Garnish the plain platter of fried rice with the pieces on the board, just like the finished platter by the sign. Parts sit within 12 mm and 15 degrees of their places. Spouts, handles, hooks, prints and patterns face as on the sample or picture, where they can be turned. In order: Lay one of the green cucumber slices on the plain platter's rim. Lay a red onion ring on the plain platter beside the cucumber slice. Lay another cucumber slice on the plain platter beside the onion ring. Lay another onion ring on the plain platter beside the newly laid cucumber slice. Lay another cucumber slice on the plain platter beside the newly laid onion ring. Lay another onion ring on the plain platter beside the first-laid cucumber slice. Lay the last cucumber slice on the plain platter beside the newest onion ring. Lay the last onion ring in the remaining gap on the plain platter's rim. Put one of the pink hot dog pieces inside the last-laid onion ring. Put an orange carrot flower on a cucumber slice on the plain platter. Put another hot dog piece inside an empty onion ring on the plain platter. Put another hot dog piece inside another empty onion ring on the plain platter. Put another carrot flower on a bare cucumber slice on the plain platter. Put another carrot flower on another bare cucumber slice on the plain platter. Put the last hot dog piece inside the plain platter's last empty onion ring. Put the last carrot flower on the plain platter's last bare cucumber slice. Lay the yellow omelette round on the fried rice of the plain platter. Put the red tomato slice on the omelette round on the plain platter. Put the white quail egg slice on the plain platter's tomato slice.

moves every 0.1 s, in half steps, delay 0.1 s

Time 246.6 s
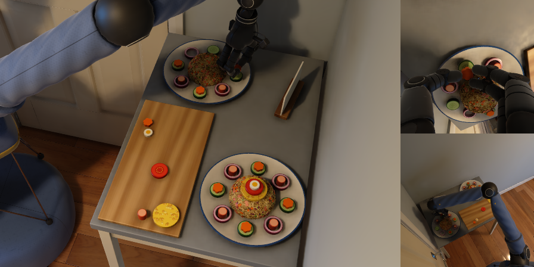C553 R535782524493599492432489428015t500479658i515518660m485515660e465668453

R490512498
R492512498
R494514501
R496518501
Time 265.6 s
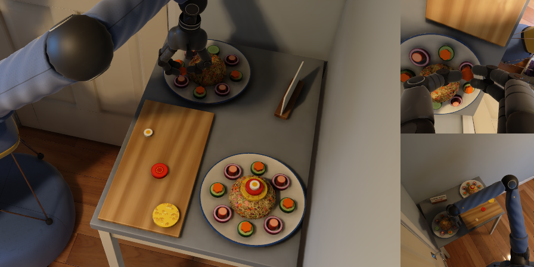C553 R497775519489599499401489503016t500479658i515518660m485517660e453661427

R555492587502514498500e538510583
R553496587500514498500e549530578
R556500585500516498500e549536578
R554510583502514498500e538530581
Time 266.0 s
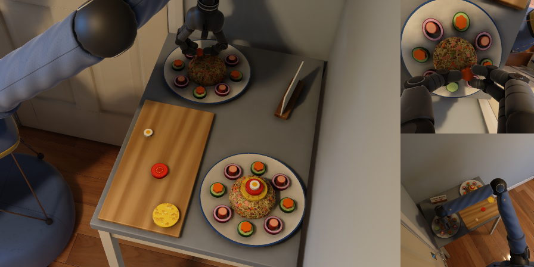C553 R508774536489599501401489513016t500479658i515518660m485517660e459664442

R545518569502512498500e530524570
R530524551500510498500e531532549
R515526526e527532520
R505526507
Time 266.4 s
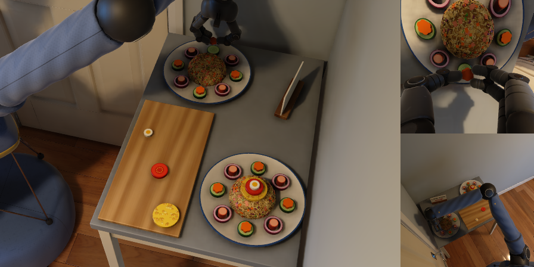C553 R518778551489599502403489522016t500479658i515518660m485517660e466669457

R498512500
hold
hold
hold
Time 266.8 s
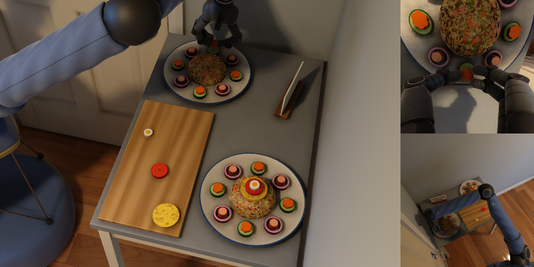C553 R519782552490599502403489523016t500479658i515518660m485517660e468672458

R498512502
R495526503
R495528503
R496520501
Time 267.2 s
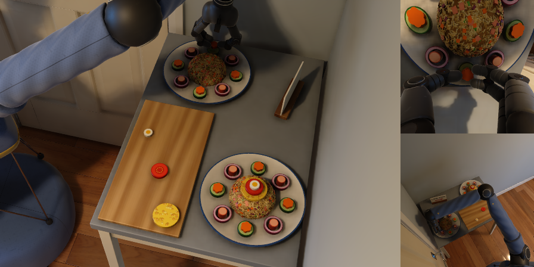C553 R519785552490599502403489523016t500479658i515518660m485517660e469673458

R496510499
hold
hold
R498496502i500499500
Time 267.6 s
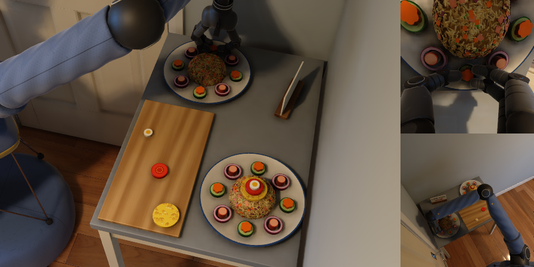C553 R519788552490599502403490523016t500479658i515518660m485517660e470674458

R498494502t500501500m500499500
Rt500499500i500501500m500501500
R498494500t500497500i500502500m500502500
R498486500t500496500i500504500m500504500
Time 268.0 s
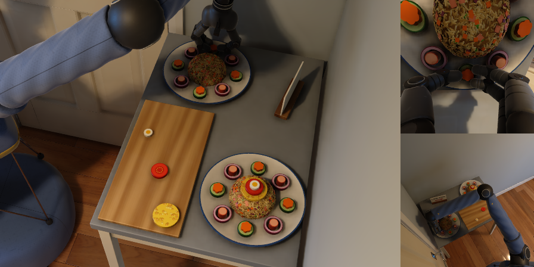C553 R519788552490599502403490523016t500479658i515518660m485517660e470674458

R496474497t500496500i500505500m500506500
R492462482500502498500t500498500
R488454461500504498500
R482454431500508498500
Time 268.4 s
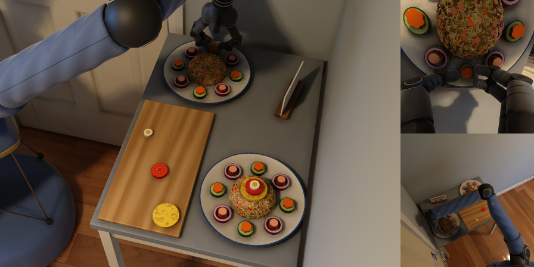C553 R518784551490599502403490523026t500474658i515523660m485523660e468672456

R476462409500512500500i500501500e482498410
R474470399498514500500e482506402
R475476397498512500500
R473480394496512497500
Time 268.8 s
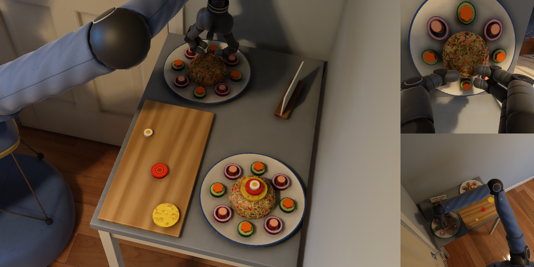C553 R514776533492600504405491531027t500474658i515524660m485524660e463670436

R471484394496514497500
R471486392498514500500
R473486394498512500500
R473488394496512499500e470532408
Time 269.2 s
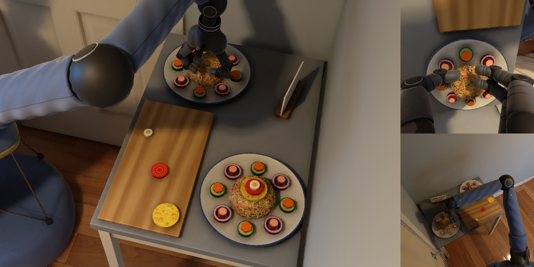C553 R509773510494600504408493540027t500474658i515524660m485524660e456672413

R473490394496514499500
R474492399496512499500
R475492405496512499500e458516428
R476492409496512499500e448500438
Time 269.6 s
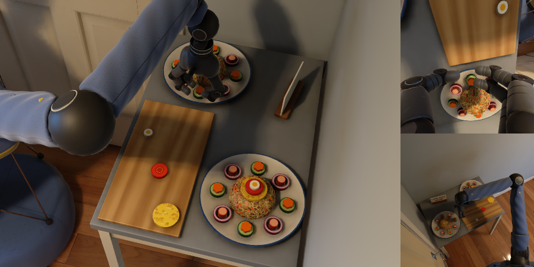C553 R503771485496600504413494549027t500474658i515524660m485524660e445681388

R478492410496510499500e442494445
R478494410496510499500e440496447
R476494409496512499500e437494448
R476494409496512499500e436492452
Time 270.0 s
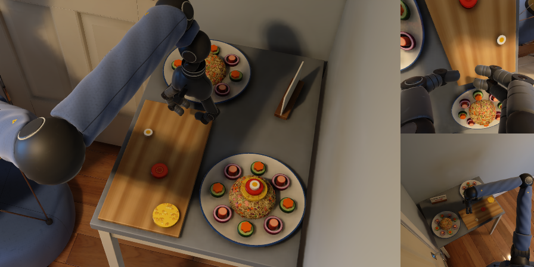C553 R499770468496600504416495555027t500474658i515524660m485524660e436680378

R478496410496510499500e429478461
R478496410496510499500e417458475
R476494407496512497500e405442486
R474496401496514497500e395430496
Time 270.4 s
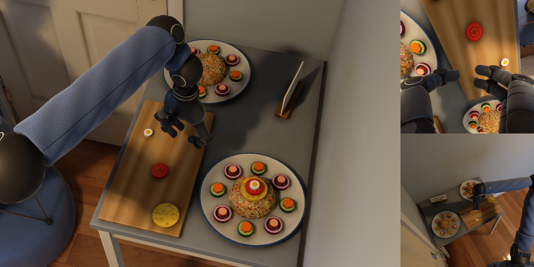C553 R495770449497600503421496561027t500474658i515524660m485524660e420676369

R471498394496514497500e396438499
R473498392496512497500e405446505
R473500392498512498500e419468495
R473500392498514500500
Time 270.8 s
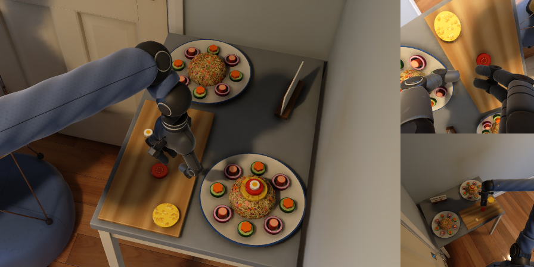C553 R490771426499600502427498569027t500474658i515524660m485524660e397663368

R475506403496512499500
R478512420496510497500
R484516448496506499500
R492520478
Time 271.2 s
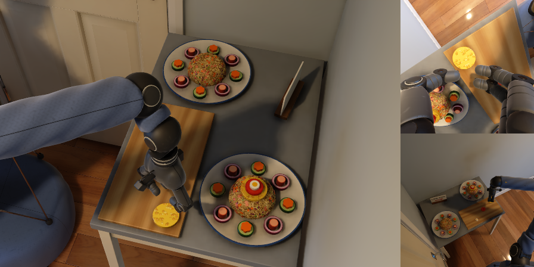C553 R485773405500600501434499575027t500474658i515524660m485524660e383663363

R498518498
hold
hold
hold
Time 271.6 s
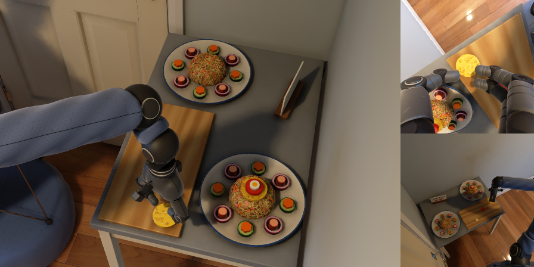C553 R484776402500600500434500575027t500474658i515524660m485524660e383664362

hold
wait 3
R498518502500504498500t500492500i500508500m500509500
R496538501500506498500t500487505i500516509m500517509
R496538501500504500500t500484514i500517516m500517516
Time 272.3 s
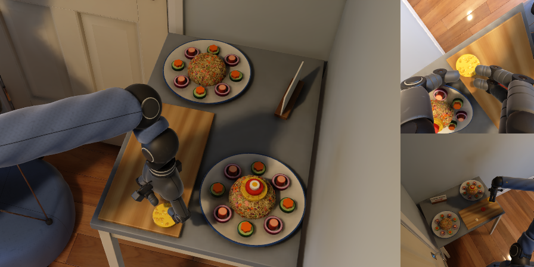C553 R484778402500600500435500576031t500472658i515526660m485526660e384665361

R498524500t500486516
R501510494i500506507m500505507
R507502485i500504504m500504504
R514498474i500503502m500503502
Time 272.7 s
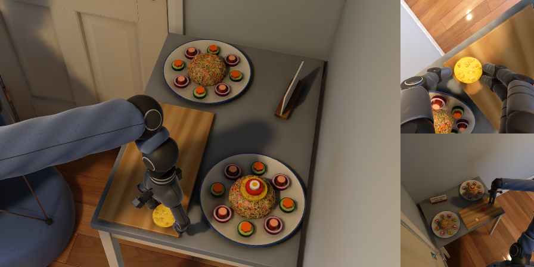C553 R484784402500600500437500577067t500454675i515544676m485543676e386668359

R519496467m500502501
R520498463t500499500
R518498465
R514496470
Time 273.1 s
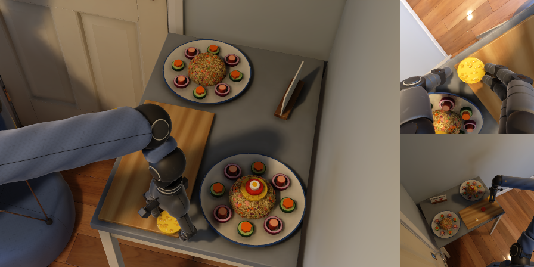C553 R489784395500600500437500577071t500453676i515547678m485547678e387668359

R510496480
R501498496498488500500
R492498509498472498500
R492496509500452498500
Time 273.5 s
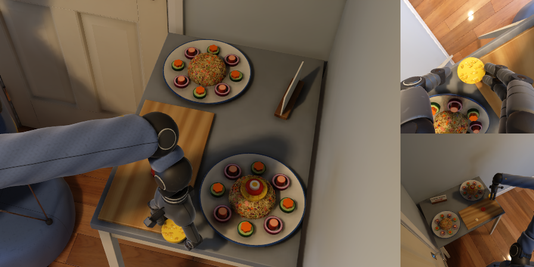C553 R491784391500600500434500575072t500452676i515547678m485547678e388668360

R493496503500436500500
R498496502498430500500
R498498502498428500500
R498496502500428500500e504512493
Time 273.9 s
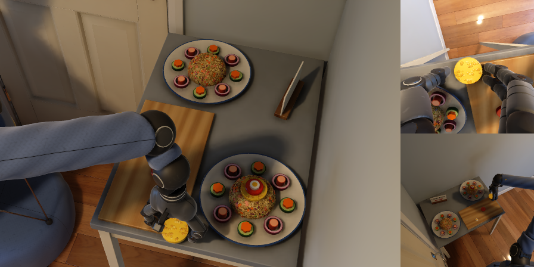C553 R490784392500600500408500540072t500452676i515547678m485547678e387664363

R498496500500430498500
R498498498500430498500e502502498
R496496501498428500500
R498496502498428500500e507506497
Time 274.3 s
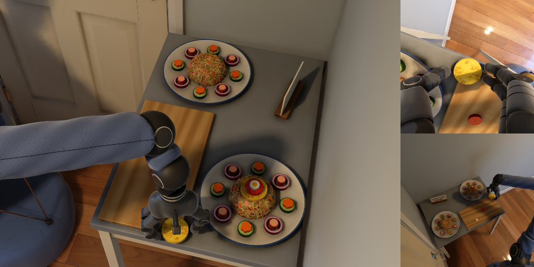C553 R490784391500600500401500488072t500452676i515547678m485547678e387664363

R498498502500432500500e506524483
R500502500500446500500
R502504502500462500500
R501508506500480500500
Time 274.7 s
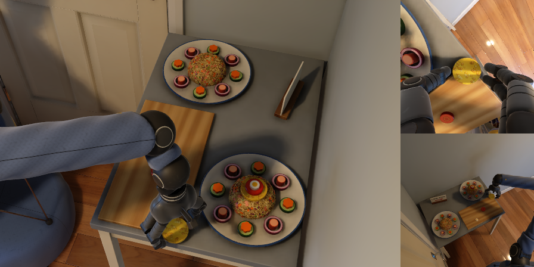C553 R490785391500600500420500440072t500452676i515547678m485547678e388665363

R499512504
R498510500
R496502499
hold
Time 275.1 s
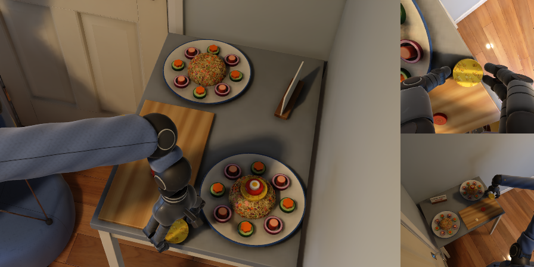C553 R491787392500600500424500436072t500452676i515547678m485547678e389666362

hold
Rt500504500i500496500m500496500
Rm500497500
Rt500504500m500497500
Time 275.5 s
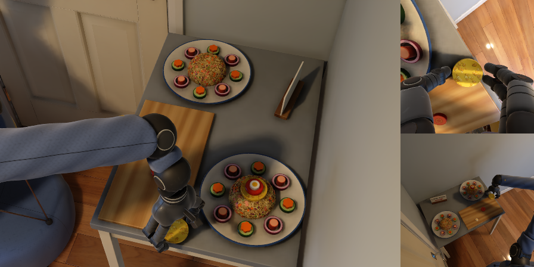C553 R490787392500600500423500436071t500453676i515546678m485546678e388666362

Rt500504500i500497500m500497500
Rt500504500i500497500m500497500
Rt500504500i500497500m500497500
Rt500504500i500497500m500497500
Rt500504500i500497500
Rt500505500i500497500
Rt500505499i500497500
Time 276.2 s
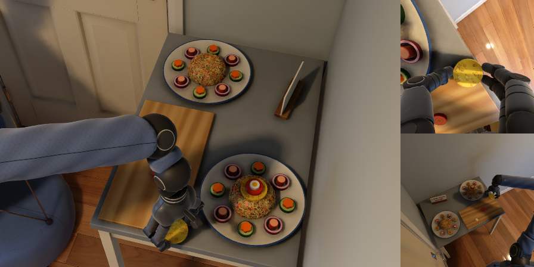C553 R491787392500600500423500436060t500459677i515541678m485543678e388666362

Rt500506499
hold
R498496502
R498488502
R499478504
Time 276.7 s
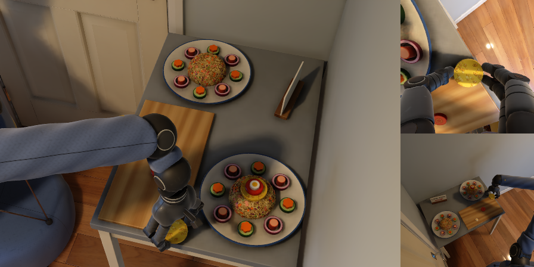C553 R491787392500600500423500436059t500460677i515541679m485543678e388666362

R502468521
R505462544
R510464571
R513468593
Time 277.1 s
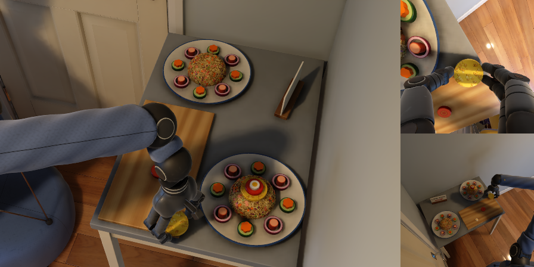C553 R491782397500600500423500436059t500461677i515541679m485543678e389663365

R515474603
R515476605
R515480605
R515482605
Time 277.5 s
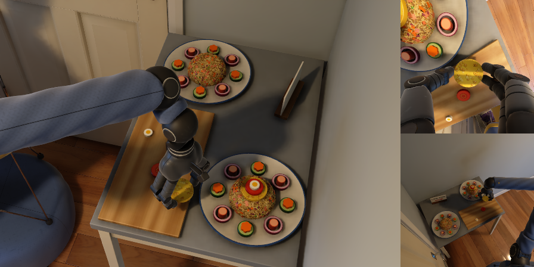C553 R495776420500600499423499436059t500461677i515541679m485543678e400660373

R515484605
R514484607
R514484607
R515484605
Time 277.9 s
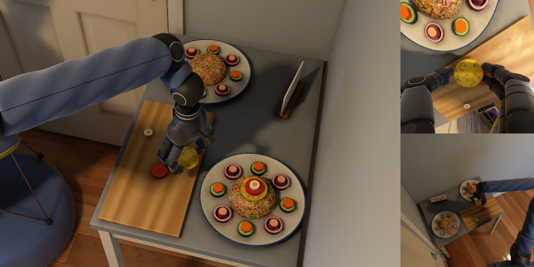C553 R498773440500600499423499436059t500461677i515541679m485543678e409658380

R515486603
R517488606e565508542
R517488606e570520537
R515488605e564510548
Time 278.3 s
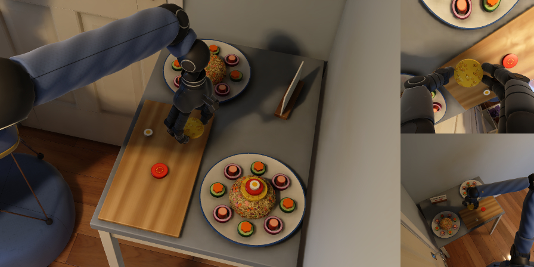C553 R502771463500600499423499436059t500461677i515541679m485543678e421655392

R515490605e555500560
R514488607e564514554
R515490605e563514558
R517492604e554506566
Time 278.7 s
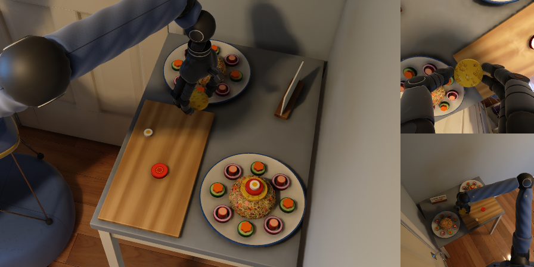C553 R506769486500600499423499436059t500461677i515541679m485543678e434656405

R514492607e558516565
R513492607e556516567
R515492605e548508575
R513494603e552520572
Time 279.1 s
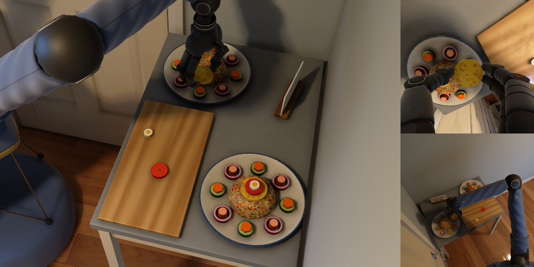C553 R510768509500600499423499436059t500461677i515541679m485543678e445657421

R512498590e548524563
R510502570
R504510540
R499516514
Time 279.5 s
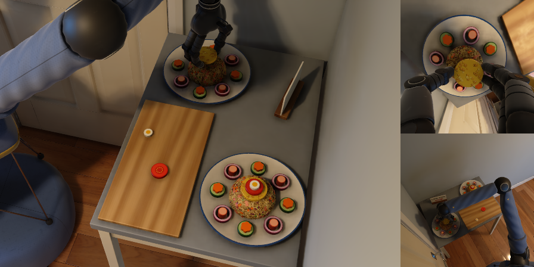C553 R513768528500600499423499436059t500461677i515541679m485543678e453659436

R498512500
R498502500
hold
hold
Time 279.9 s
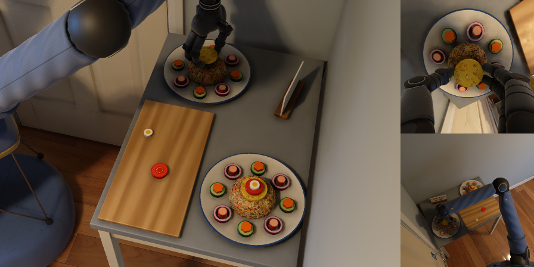C553 R513771530500600500423500436059t500461677i515541679m485543678e455660437

hold
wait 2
R496496497
hold
hold
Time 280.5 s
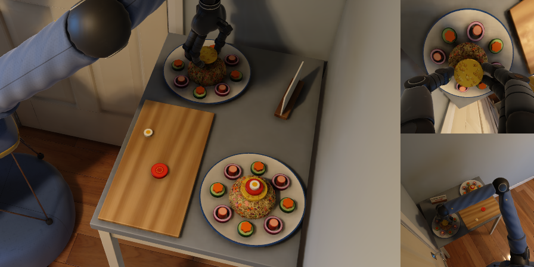C553 R513771530500600500423500436059t500461677i515541679m485543678e455660437

R498498502
hold
R498500500
R502504498
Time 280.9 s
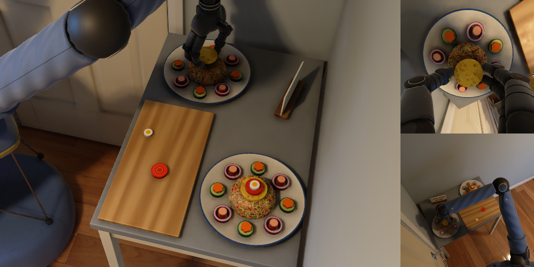C553 R513771530500600500423500436059t500461677i515541679m485543678e455660437

R502508498
R502510498
R500512500
R498516500
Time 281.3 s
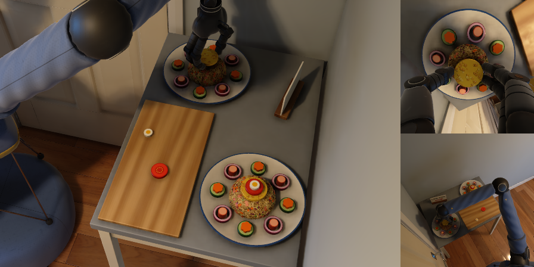C553 R514773529500600500423500436059t500461677i515541679m485543678e456661437

R496514499
hold
Rt500504500i500498500
hold
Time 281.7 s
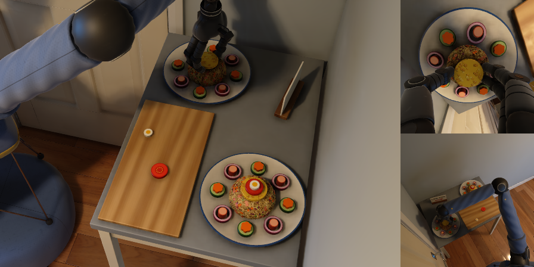C553 R514776529500600500423500436059t500461677i515541679m485543678e457662437

hold
Rt500495500i500504500m500504500
hold
Rt500495500i500504500m500504500
R498498502t500495500i500504500m500504500
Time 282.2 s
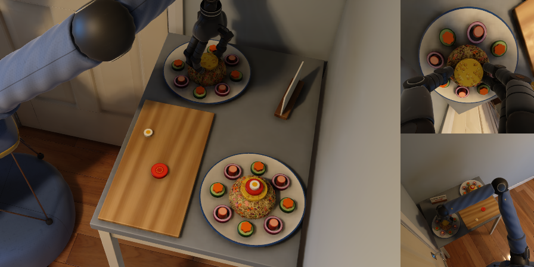C553 R514777529500600500423500436066t500457677i515544679m485546678e457662437

Rt500495500i500504500
hold
Rt500496500i500503500
Rm500501500
hold
